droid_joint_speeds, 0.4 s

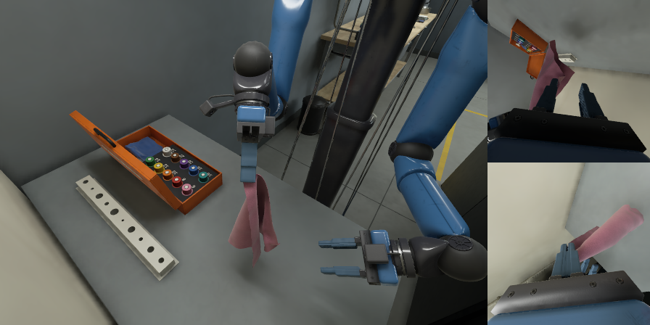R joints -18 10 131 14 -95 -102, 522 -14 375, 58 45 -68, -54 -42 -73, 2. L joints 24 -3 104 62 -93 -61, 473 174 214, 39 -79 -47, 79 55 -28, 42. Torso joints 845. Base. Camera 774 164 701, -58 -44 -69, -63 77 4

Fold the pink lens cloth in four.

[-0.29, -0.05, 0.06, -0.59, 0.04, 0.52, 1.00, -0.15, 0.08, -0.07, 0.00, 0.12, 0.25, 0.55, 0.000, 0.000, 0.000, 0.000]
